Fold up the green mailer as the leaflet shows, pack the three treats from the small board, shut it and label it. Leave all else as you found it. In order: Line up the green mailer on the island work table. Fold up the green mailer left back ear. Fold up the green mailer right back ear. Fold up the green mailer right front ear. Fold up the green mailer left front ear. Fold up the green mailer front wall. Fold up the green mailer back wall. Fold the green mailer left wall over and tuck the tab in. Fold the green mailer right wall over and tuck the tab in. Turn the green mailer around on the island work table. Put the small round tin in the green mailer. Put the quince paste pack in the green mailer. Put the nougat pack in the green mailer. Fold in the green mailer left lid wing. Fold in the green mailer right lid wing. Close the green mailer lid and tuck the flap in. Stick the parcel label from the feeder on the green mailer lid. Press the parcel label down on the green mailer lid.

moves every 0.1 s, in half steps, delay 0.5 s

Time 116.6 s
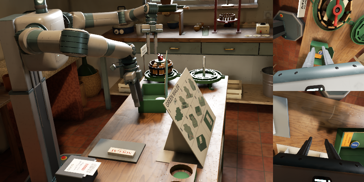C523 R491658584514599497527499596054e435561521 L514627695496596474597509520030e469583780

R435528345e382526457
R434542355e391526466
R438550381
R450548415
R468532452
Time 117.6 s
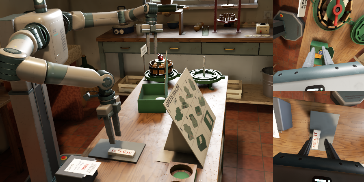C523 R465669522508600498533499594050e385571496 L514627695497597474597509520030e469583780

R506506501500500500509
R516518500
R524536499500502500500
R528550500e547520510 Le502502496
R522550499
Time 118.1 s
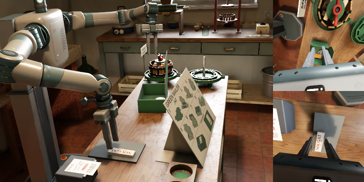C523 R464671519508600497533500594050e383571495 L514627695496597474597509520030e469583780

R514544500
R504526501
hold
hold
hold
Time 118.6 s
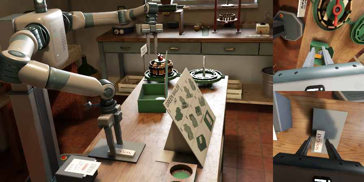C523 R468678519508600498534500594059e388572496 L514627695497597474597509520030e469583780

R500498502500500500497
hold
hold
R498496502498500500497
hold
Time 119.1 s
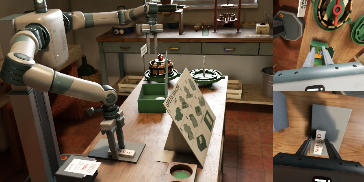C523 R469683518508600497534500594059e391575497 L514627695497597474597509520030e469583780

R498496502500500500497
hold
R498498500500500500497
hold
R498498502500500500497
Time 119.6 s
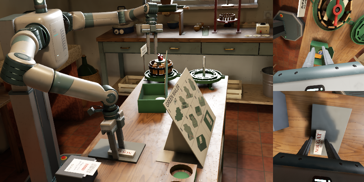C523 R469683519508600497534500594053e392575497 L514627695496597474597509520030e469583780

hold
R500496502500500500497
hold
R498498502500500500497
R498498502
